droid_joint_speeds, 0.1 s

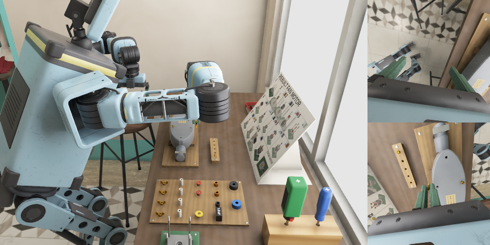R joints 126 42 -97 110 -86 87 13, 478 -186 111, -1 -1 -100, -81 59 0, 8. L joints 119 33 -85 133 -87 94 -27, 343 100 125, 0 0 -100, 80 -60 0, 110. Torso joints 373. Base. Camera -166 -1051 716, 49 72 -49, 83 -56 0

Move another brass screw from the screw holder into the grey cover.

[-0.03, -0.20, 0.02, -0.02, -0.01, -0.01, 0.18, 1.00, 0.00, 0.01, 0.00, 0.00, 0.00, 0.00, 0.00, 0.00, 0.000, 0.000, 0.000, 0.00]
